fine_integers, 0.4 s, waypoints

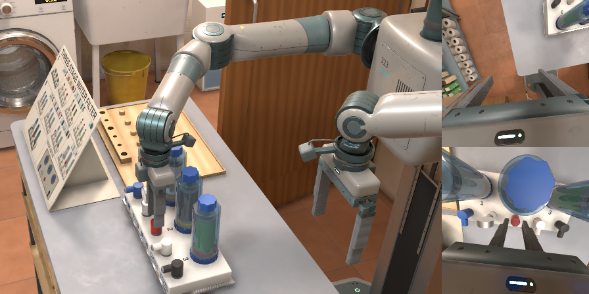R 717 -20 95, 0 0 -100, -5 100 0, 38. L 468 354 306, 0 0 -100, 0 -100 0, 128. Base. Camera 1021 1113 1110, -31 -76 -57, -94 34 6
71743,-1984,9457,778,-31375,-71,3773,46816,35360,30641,31399,4,-36,12800,0,0,0

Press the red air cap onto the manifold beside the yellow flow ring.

68290,-2030,23898,773,-31383,-72,3773,46750,35369,30641,31408,6,-12,12800,1,-12,0
